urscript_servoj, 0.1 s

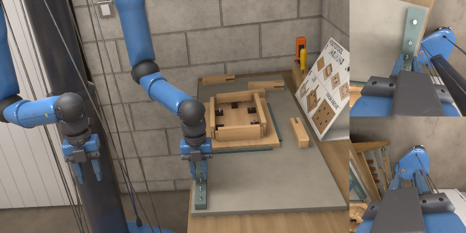R joints -20 -18 124 0 -106 50, 305 -134 167, 0 0 -100, -50 -87 0, 40. L joints -7 -3 92 0 -89 -33, 415 171 67, 0 0 -100, -65 -76 0, 25. Torso joints 831. Base. Camera 1193 -375 753, -76 47 -44, 58 80 -13
servoj([-0.3484, -0.3146, 2.1620, -0.0014, -1.8429, 0.8701]) # right
rq_move(147) # right
servoj([-0.1300, -0.0446, 1.6030, 0.0019, -1.5596, -0.5789]) # left
rq_move(188) # left
set_torso([0.831])
set_base([0.000, 0.000, 0.0000])

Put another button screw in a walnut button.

servoj([-0.1293, -0.0436, 1.5613, 0.0003, -1.5094, -0.5709]) # left
set_base([0.000, 0.000, 0.0003])
